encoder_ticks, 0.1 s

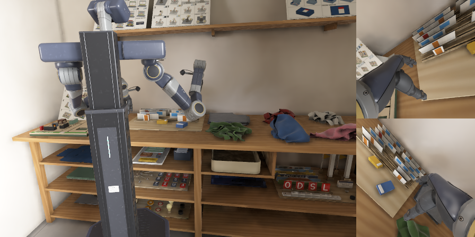R joints 94 46 -43 110 61 -102 -15, 352 -463 223, 0 0 -100, 100 0 0, 96, tips 15 -12 123, 21 106 124, 4 106 125, -13 107 122, -28 104 102. L joints 12 46 -67 97 13 -94 58, 489 -7 118, -1 0 -100, -100 3 1, 92, tips 15 7 124, 24 -101 125, 6 -100 126, -10 -40 66, -21 -39 59. Torso joints 557. Base. Camera -1102 -239 477, 96 -7 -26, -8 -100 -3
3113,2577,1560,3305,2739,882,1873,96,15,-12,123,21,106,124,4,106,125,-13,107,122,-28,104,102,2182,2574,1284,3155,2192,982,2712,92,15,7,124,24,-101,125,6,-100,126,-10,-40,66,-21,-39,59,557,0,0,2048

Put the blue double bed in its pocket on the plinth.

3114,2576,1560,3305,2739,882,1872,96,15,-12,123,21,106,124,4,106,125,-13,107,122,-28,104,102,2115,2597,1280,3125,2222,1026,2686,92,15,7,124,24,-101,125,6,-100,126,-10,-40,66,-21,-39,59,558,0,0,2048
